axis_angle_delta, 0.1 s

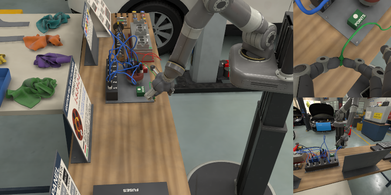R 509 51 100, 38 -29 -88, -61 -79 0, 5, tips 0 -17 159, 30 98 175, 0 11 161, -30 98 175. Base. Camera 338 1501 1171, 11 -79 -60, -99 -17 3

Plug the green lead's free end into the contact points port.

position: 0.7 -1.3 0.0; rotation: -0.57 -0.74 0.36 9.9; gripper: 0.0; thumb: 0.0 1.7 -1.1; index: 0.0 -0.2 0.1; middle: 0.0 -2.6 -1.8; ring: 0.0 -0.2 0.1
